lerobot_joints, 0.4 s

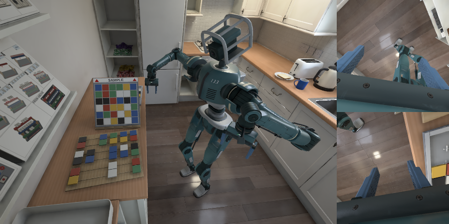R joints 87 103 -98 123 -97 80 -41, 284 -454 124, 0 -2 -100, 88 -47 1, 57. L joints 124 97 -96 128 -75 114 -125, 271 401 296, 0 0 -100, 34 -94 0, 110. Torso joints 472. Base. Camera 789 661 876, -41 -67 -62, -87 49 4
{"right_j1.pos": 86.8, "right_j2.pos": 102.5, "right_j3.pos": -98.4, "right_j4.pos": 122.7, "right_j5.pos": -96.6, "right_j6.pos": 80.4, "right_j7.pos": -41.0, "right_grip.pos": 52, "left_j1.pos": 124.3, "left_j2.pos": 96.7, "left_j3.pos": -96.1, "left_j4.pos": 128.0, "left_j5.pos": -75.1, "left_j6.pos": 114.4, "left_j7.pos": -125.3, "left_grip.pos": 100, "t1.pos": 472.0, "forward.pos": 0.0, "left.pos": 0.0, "turn_left.pos": 0.0}

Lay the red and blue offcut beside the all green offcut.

{"right_j1.pos": 85.8, "right_j2.pos": 83.5, "right_j3.pos": -97.1, "right_j4.pos": 127.9, "right_j5.pos": -97.4, "right_j6.pos": 81.6, "right_j7.pos": -19.7, "right_grip.pos": 52, "left_j1.pos": 124.2, "left_j2.pos": 96.8, "left_j3.pos": -96.2, "left_j4.pos": 128.0, "left_j5.pos": -75.2, "left_j6.pos": 114.3, "left_j7.pos": -125.3, "left_grip.pos": 100, "t1.pos": 472.6, "forward.pos": 0.1, "left.pos": 0.1, "turn_left.pos": 0.0}
